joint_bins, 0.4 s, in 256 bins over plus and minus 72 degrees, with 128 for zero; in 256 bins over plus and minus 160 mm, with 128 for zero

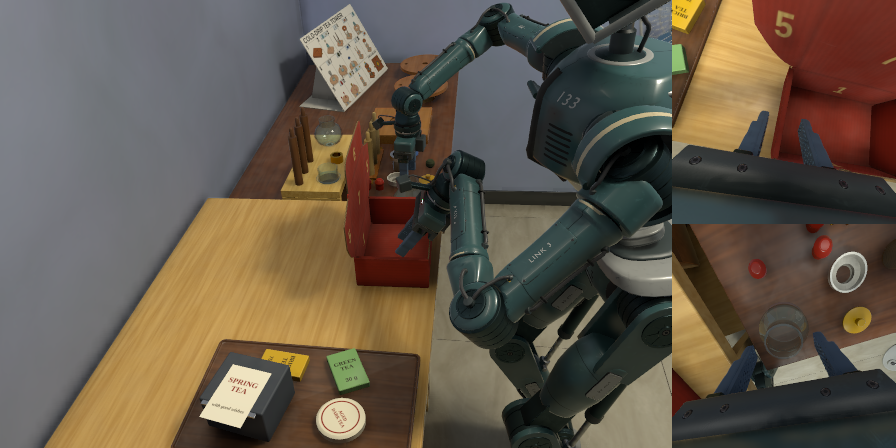R joints 89 77 -115 107 81 -64 47, 382 -399 30, 2 0 -100, -25 -97 0, 75. L joints 52 22 -74 125 25 -103 77, 402 24 120, 56 -7 -83, -11 -99 1, 40. Torso joints 405. Base. Camera 404 1023 878, 11 -81 -57, -99 -6 -10

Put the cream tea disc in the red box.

139 149 139 160 119 113 131 175 128 128 128 128 128 128 128 93 128 128 128 128
